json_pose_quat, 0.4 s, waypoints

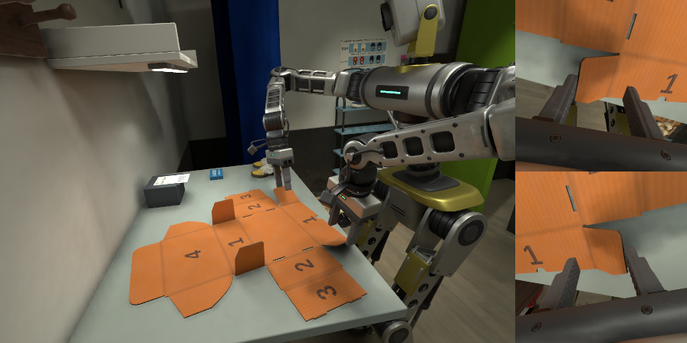R 376 -127 59, -4 23 -97, 14 -96 -24, 54. L 332 157 58, 3 -23 -97, 15 -96 23, 55. Base. Camera 617 600 412, -20 -91 -36, -97 24 -7
{"right": {"position": [0.376, -0.127, 0.059], "rotation": [0.118, -0.990, -0.073, 0.011], "gripper": 0.054}, "left": {"position": [0.332, 0.157, 0.058], "rotation": [0.116, 0.990, 0.077, 0.009], "gripper": 0.055}, "base": [0.000, 0.000, 0.000]}

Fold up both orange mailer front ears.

{"right": {"position": [0.368, -0.086, 0.068], "rotation": [0.188, -0.979, -0.076, 0.014], "gripper": 0.028}, "left": {"position": [0.338, 0.117, 0.068], "rotation": [0.188, 0.979, 0.075, 0.014], "gripper": 0.028}}
